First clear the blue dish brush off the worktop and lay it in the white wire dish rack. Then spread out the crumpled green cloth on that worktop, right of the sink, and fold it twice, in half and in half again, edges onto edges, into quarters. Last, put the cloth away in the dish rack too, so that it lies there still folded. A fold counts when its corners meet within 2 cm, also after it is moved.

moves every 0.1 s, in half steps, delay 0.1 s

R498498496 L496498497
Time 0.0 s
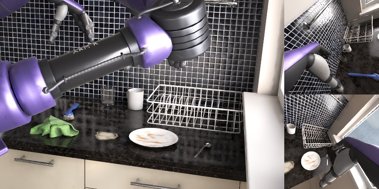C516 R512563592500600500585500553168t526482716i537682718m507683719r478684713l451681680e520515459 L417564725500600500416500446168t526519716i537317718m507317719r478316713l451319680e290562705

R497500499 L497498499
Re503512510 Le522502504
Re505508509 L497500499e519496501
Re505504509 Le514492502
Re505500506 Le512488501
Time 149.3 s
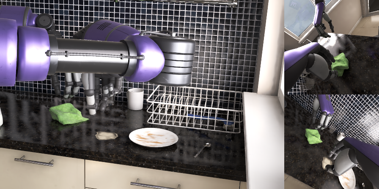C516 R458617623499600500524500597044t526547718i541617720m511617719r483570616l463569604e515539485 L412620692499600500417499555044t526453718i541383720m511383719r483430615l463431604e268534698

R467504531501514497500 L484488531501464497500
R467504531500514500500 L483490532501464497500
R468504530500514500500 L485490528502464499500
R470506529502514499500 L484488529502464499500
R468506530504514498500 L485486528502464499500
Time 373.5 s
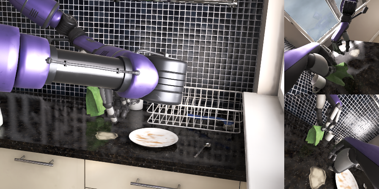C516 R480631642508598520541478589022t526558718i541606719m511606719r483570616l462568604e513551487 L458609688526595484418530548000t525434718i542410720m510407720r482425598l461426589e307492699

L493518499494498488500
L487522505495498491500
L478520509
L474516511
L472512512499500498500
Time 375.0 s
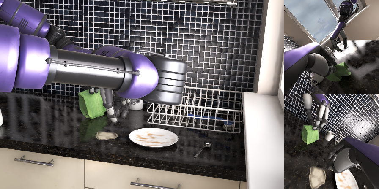C516 R480631642508598520541478589022t526558718i541606719m511606719r483570616l462568604e513551487 L446617694532593481420537546000t525434718i543410720m510407720r482425598l461426589e294503701

L496498500
L494498501
hold
hold
hold
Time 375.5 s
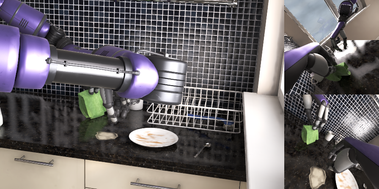C516 R480631642508598520541478589022t526558718i541606719m511606719r483570616l462568604e513551487 L446617694532593481419537546000t525434718i543410720m510407720r482425598l461426589e294503701

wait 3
L488500504497500495500
L481504507494500488500e509538509
L472508512491500482500e505544509
L473506514488500481500e506544508
L474508511490500485500e513536507
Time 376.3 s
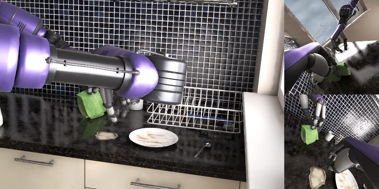C516 R480631642508598520541478589022t526558718i541606719m511606719r483570616l462568604e513551487 L442618696542588476424548544000t525433718i543410720m510406720r482425598l461426589e288510702

L476508510492500489500e522526507
L476508510493498490500t503476492e526518507
L477508512496500493500
L474508511497500495500
L476508510495500496500e533510507
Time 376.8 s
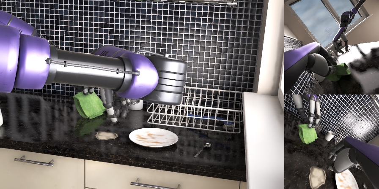C516 R480631642508598520541478589022t526558718i541606719m511606719r483570616l462568604e513552487 L437621699550582472429557541000t525433718i543410720m510406720r482425598l461426589e284516701

L476508510495500494500e540504508
L479506511497500495500e540502508
L485506506499500498500
L494500501
hold
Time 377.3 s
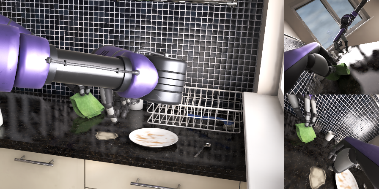C516 R480631642508598520541478589022t526558718i541606719m511606719r483570616l462568604e513551487 L433623701553579469432561539000t525433718i543410720m510406720r482425598l461426589e283518702

hold
hold
hold
L496496497
L498496496
hold
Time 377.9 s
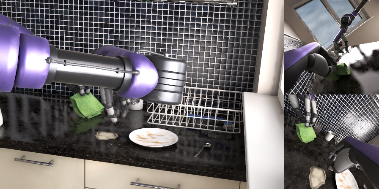C516 R480631642508598520541478589022t526558718i541606719m511606719r483570616l462568604e513551487 L434623701553579470431561539000t525433718i543410720m510406720r482425598l461426589e284517702

hold
hold
L488500502499500498500
L480504506e538500507
L478508509498500496500e542496507
L479506511e545496508
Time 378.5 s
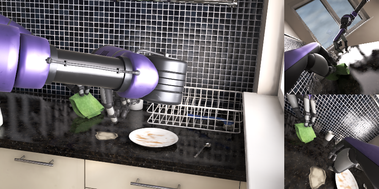C516 R480631642508598520541478589022t526558718i541606719m511606719r483570616l462568604e513551487 L432623702554579469432562539000t525433718i543410720m510406720r482425598l461426589e283517701

L478508509497500499500e545498508
L481506510e542498507
L481506510500500500500e548498509
L481504507499502498500e547494507
hold
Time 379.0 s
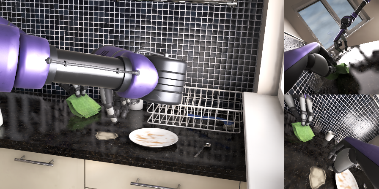C516 R480631642508598520541478589022t526558718i541606719m511606719r483570616l462568604e513551487 L427626705556577468433564538000t525433718i543410720m510406720r482425598l461426589e284516702

hold
L497498499501500502500
hold
hold
hold
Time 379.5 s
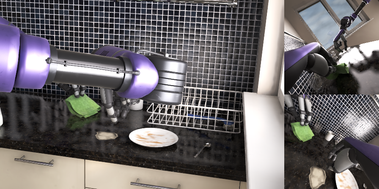C516 R480631642508598520541478589022t526558718i541606719m511606719r483570616l462568604e513551487 L427626705555577468433564538000t525433718i543410720m510406720r482425598l461426589e285516702

hold
R495498496 L503478494500498500500e537488506
R495498494 L511460487499496498500e538470503
R493496490 L518444482499496498500
R493498490 L519444481499496498500
R491498491 L524444481499496498500
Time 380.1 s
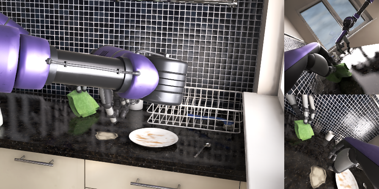C516 R479630641508598520541478589022t526558718i541606719m511606719r483570616l462568604e513552486 L431617702557576469433565535000t525433718i543410720m510406720r482425598l461426589e283511700

R491500491 L525450478498496496500
R492498489498496501500 L530462471497492490500
R491496487498490501500 L533474467496486484500
R490494485498486501500 L532488463494484480500e523530510
R489496483497486499500e507498483 L534494462493484479500e544520511
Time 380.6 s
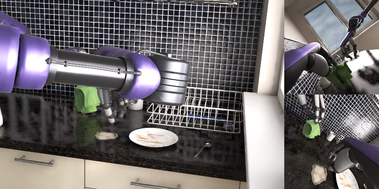C516 R477630638507598520535479591022t526558718i541606719m511606719r483570616l462568604e515550483 L441608695566570473436571528000t525433718i543410720m510406721r482425598l461426589e278512700

R492494484498486501500 L539498457493484479500e560516516
R491498482496488502500 L540502456493482481500e572514517
R493494486496488502500 L536502461494482480500e574514516
R490496485496488502500 L531504464495484482500e578520516
R492498489498492501500 L520510474495490487500e577510514
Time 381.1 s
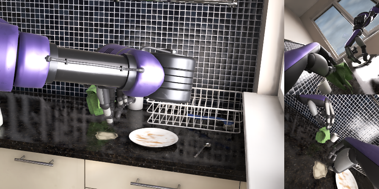C516 R474630634505598518524482595022t526558718i541606719m511606719r483570616l462568604e517547479 L453608685580557480445582514000t525433718i543410720m510406721r482425598l461426589e287516702

R495496494501494502500 L508514485498494492500e583496511
L495520494500498496500e574490508
L487522500e565496507
L484520504e562494506
L481520503e552494504
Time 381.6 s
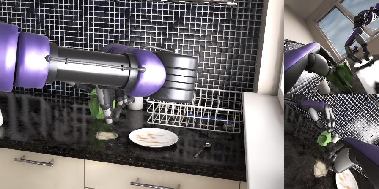C516 R474629634503598518522481596022t526558718i541606719m511607719r483570616l462568604e518547478 L453613683583553481448585512000t525432718i543410720m510406721r482425598l461426589e296515703

L480518501e545500504
R498500496 L479516502e538500503
L477514503e540502504
R496498497 L477516503e540502504
L475514504e538500503
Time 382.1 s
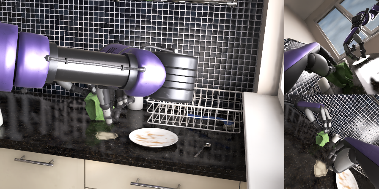C516 R474629634503598519522481596022t526558718i541606719m511607719r483570616l462568604e518547477 L448617684583553481448585512000t525432718i543410720m510406721r482425598l461426589e298514703

L473516505e529508503
L471512506e524510503
L471510506e524508503
L471512504e524508503
L475510504e524508503
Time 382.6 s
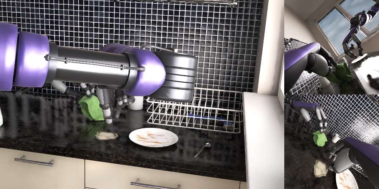C516 R474629633503598518522481596022t526558718i541606719m511607719r483570616l462568604e518547478 L441622686583553481448585512000t525432718i543410720m510406721r482425598l461426589e296515703

L483504502e529506503
hold
L497498499
hold
hold
